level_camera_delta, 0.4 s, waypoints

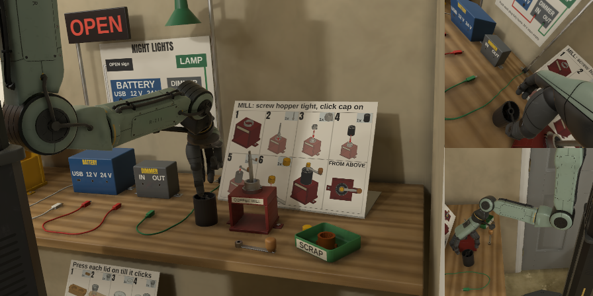R -81 385 1143, 0 100 0, 13 0 99, 75, tips 19 9 148, 31 104 150, 8 103 150, -13 48 79. Camera 494, -2 25 97, 100 8 0

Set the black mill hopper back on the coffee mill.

R500517502500500500491t501511500i499495500m500496500r500500499
